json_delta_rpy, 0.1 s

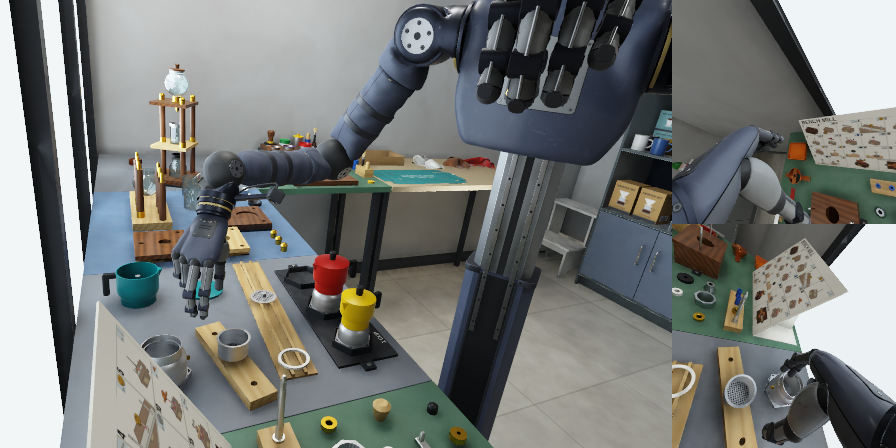R 459 -397 135, 0 1 -100, 92 39 0, 76, tips 15 1 125, 24 92 126, 7 92 125, -10 40 66, -22 39 59. L 630 39 536, 0 0 -100, -100 0 0, 96, tips 15 12 123, 21 -106 124, 4 -106 125, -13 -107 122, -28 -104 102. Base. Camera 949 86 538, -83 -43 -35, -50 86 11

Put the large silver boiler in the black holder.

{"right": {"position": {"x": 20.0, "y": -6.0, "z": -6.7}, "grip": 0.80}}
